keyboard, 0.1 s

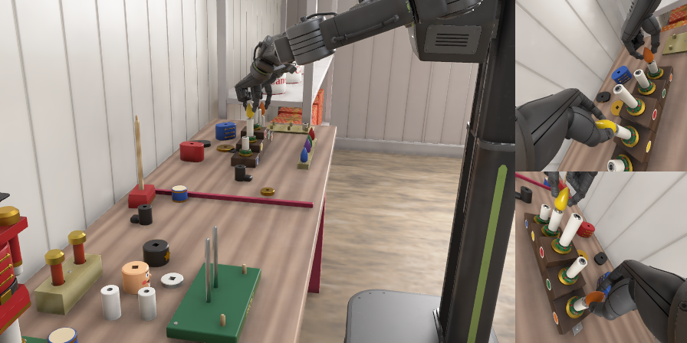R 17 388 1715, 3 100 0, -95 3 -32, 9, tips 13 23 105, 13 52 106, 5 38 55, -8 36 48, -18 35 44. L -18 349 1524, 1 100 -3, 75 -3 -66, 7, tips 14 -26 105, 13 -52 106, 5 -37 54, -9 -35 49, -18 -34 44. Base. Camera 507, 0 34 94, 100 -1 0

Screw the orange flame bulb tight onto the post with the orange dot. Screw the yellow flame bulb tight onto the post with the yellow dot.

R> d1 f1 e1 x9 L> d1 f1 w1 e2 x7
